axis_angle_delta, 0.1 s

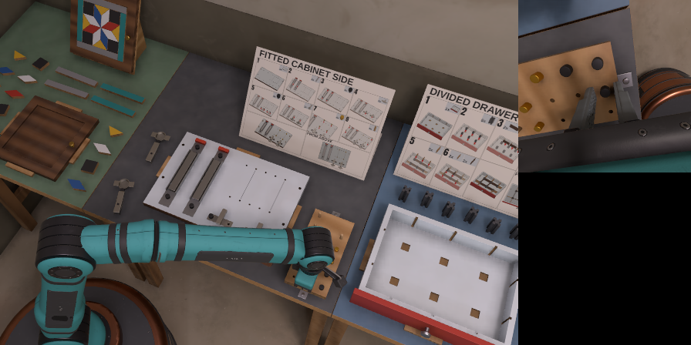R 269 -692 31, 0 0 -100, -98 20 0, 26. Camera -249 -678 1425, 51 11 -85, 21 -98 -1

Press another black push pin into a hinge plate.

position: 0.0 0.0 0.0; gripper: 0.4
